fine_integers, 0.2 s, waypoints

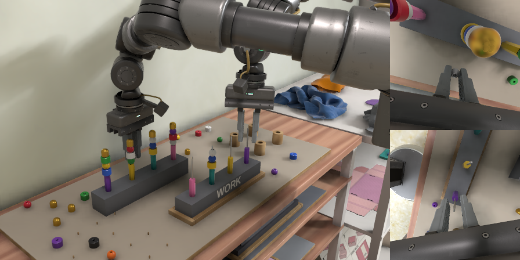R 420 142 123, -8 12 -99, 86 51 0, 20. L 636 316 71, 1 0 -100, -7 100 -1, 15. Base. Camera -70 906 521, 60 -70 -39, -76 -65 0
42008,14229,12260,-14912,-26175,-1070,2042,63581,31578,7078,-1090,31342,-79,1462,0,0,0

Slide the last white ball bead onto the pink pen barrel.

43473,13144,15969,-14058,-26410,-1113,2670,63355,31542,12449,-2649,31290,-7,975,1,0,-2
